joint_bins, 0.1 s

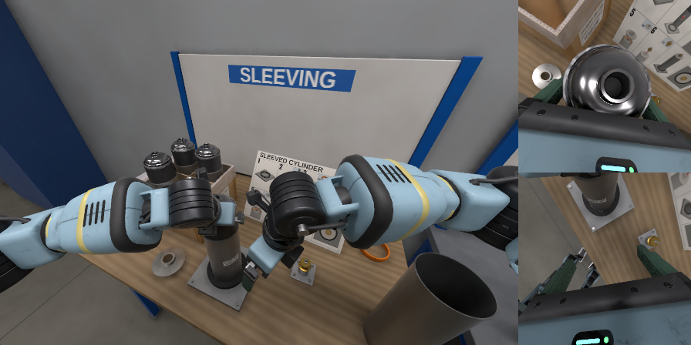R joints 114 24 -89 118 -98 81 -136, 408 -16 979, 15 17 -97, 77 -64 0, 110. L joints 99 33 -79 117 47 -91 77, 531 107 976, 57 -2 -82, -4 -100 0, 110. Torso joints 439. Base. Camera 183 0 1369, 82 0 -57, 0 -100 0

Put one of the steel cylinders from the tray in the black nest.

128 128 128 128 128 128 128 255 128 128 128 128 128 128 128 255 128 128 128 128
